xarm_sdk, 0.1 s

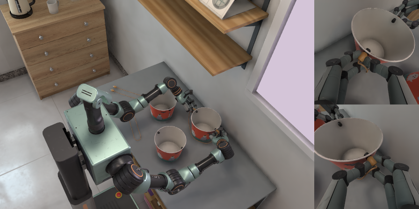R 711 -106 129, 43 71 -56, 88 -47 8, 0, tips 0 1 140, 12 22 148, -12 -1 142. L 692 94 132, 37 -64 -67, -75 -64 19, 0, tips 0 2 140, 12 -19 148, -12 0 141. Base. Camera -147 -730 1576, 36 52 -77, 85 -53 4
right.set_servo_cartesian([710.5, -106.2, 128.6, 171.4, -55.8, 69.1])
right.set_gripper_position(0)
right.move_thumb(0.0, 1.4, 139.6)
right.move_index(11.5, 22.0, 148.4)
right.move_middle(-11.5, -1.3, 141.6)
left.set_servo_cartesian([691.9, 93.6, 131.8, 163.9, -45.7, -37.9])
left.set_gripper_position(0)
left.move_thumb(0.0, 1.8, 139.7)
left.move_index(11.5, -18.9, 148.3)
left.move_middle(-11.5, 0.2, 141.0)
base.move(0.0, 0.0, 0.0)

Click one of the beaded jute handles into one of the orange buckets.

right.set_servo_cartesian([710.6, -103.3, 128.3, 171.9, -56.1, 69.3])
right.move_thumb(0.0, 21.4, 125.3)
right.move_index(11.5, -13.4, 133.0)
right.move_middle(-11.5, -15.3, 132.9)
left.set_servo_cartesian([692.2, 89.9, 131.6, 163.3, -45.9, -38.1])
left.move_thumb(0.0, -18.6, 126.1)
left.move_index(11.5, 14.1, 132.8)
left.move_middle(-11.5, 12.7, 134.2)
base.move(0.1, 0.1, 0.0)
